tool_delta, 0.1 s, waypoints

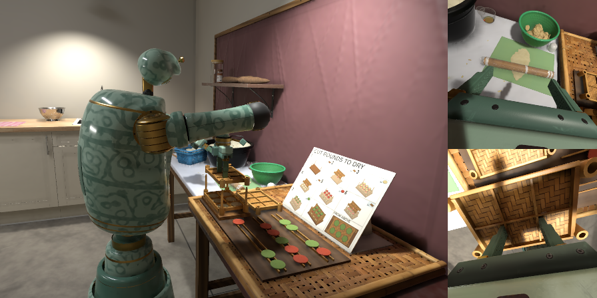R 3 365 1206, 0 100 -2, 33 -1 -94, 63. L -61 359 1586, 70 64 31, 40 1 -92, 110. Base. Camera 563, 1 21 98, 100 -3 0

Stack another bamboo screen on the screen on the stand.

R501499509500500499490 L500500500499500501500 B500499500
